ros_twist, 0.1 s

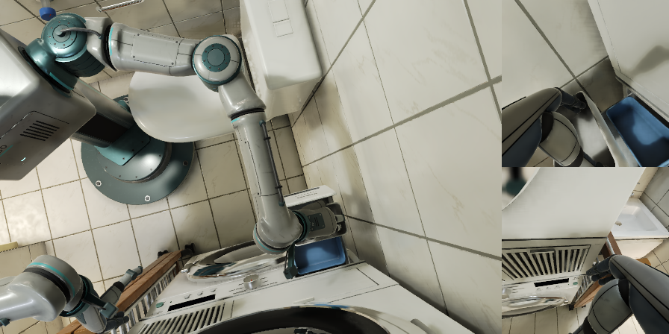R 509 -50 579, 16 40 -90, 44 -85 -30, 93, tips 15 -10 122, 21 103 119, 4 105 123, -13 105 119, -28 101 98. L 692 327 431, 13 -8 -99, -47 -88 1, 93, tips 17 7 123, 23 -103 119, 7 -106 123, -9 -31 79, -18 -32 70. Camera 515 274 1306, -5 4 -100, 67 74 0

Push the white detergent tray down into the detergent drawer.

right_twist: {linear: {x: 0.000, y: 0.000, z: 0.000}, angular: {x: 0.00, y: 0.00, z: 0.00}}
right_gripper: {position: 0.093}
right_thumb: {thumb_x: 0.000, thumb_y: 0.000, thumb_z: 0.000}
right_index: {index_x: 0.000, index_y: 0.000, index_z: 0.000}
right_middle: {middle_x: 0.000, middle_y: 0.000, middle_z: 0.000}
right_ring: {ring_x: 0.000, ring_y: 0.000, ring_z: 0.000}
right_little: {little_x: 0.000, little_y: 0.000, little_z: 0.000}
left_twist: {linear: {x: 0.002, y: -0.002, z: -0.046}, angular: {x: 0.02, y: 0.09, z: 0.04}}
left_gripper: {position: 0.093}
left_thumb: {thumb_x: 0.000, thumb_y: 0.000, thumb_z: 0.000}
left_index: {index_x: 0.000, index_y: 0.000, index_z: 0.000}
left_middle: {middle_x: 0.000, middle_y: 0.000, middle_z: 0.000}
left_ring: {ring_x: 0.000, ring_y: 0.000, ring_z: 0.000}
left_little: {little_x: 0.000, little_y: 0.000, little_z: 0.000}
